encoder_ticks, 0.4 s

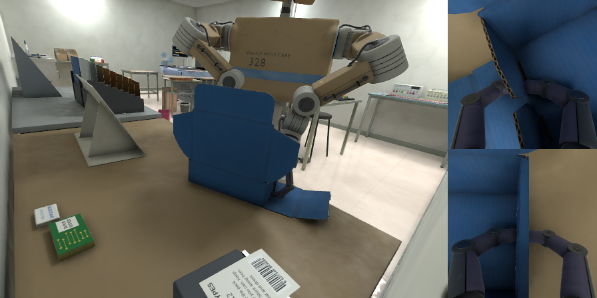R joints 89 -3 -127 95 -63 -40 -74, 446 -113 25, 58 -7 -81, -9 -100 2, 7, tips 0 -13 128, 0 10 128. L joints 83 11 -125 93 -41 -45 -134, 478 119 5, 61 -7 -79, -41 -88 -23, 1, tips 0 9 128, 0 -8 130. Torso joints 521. Base. Camera 1021 178 352, -87 -33 -38, -39 92 8
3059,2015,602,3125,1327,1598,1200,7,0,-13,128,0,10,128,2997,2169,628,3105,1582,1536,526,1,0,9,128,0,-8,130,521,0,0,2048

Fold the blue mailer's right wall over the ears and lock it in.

3064,2014,606,3124,1326,1603,1199,0,0,-3,124,0,-9,117,2985,2159,610,3090,1598,1530,506,0,0,-2,121,0,15,115,520,0,0,2048
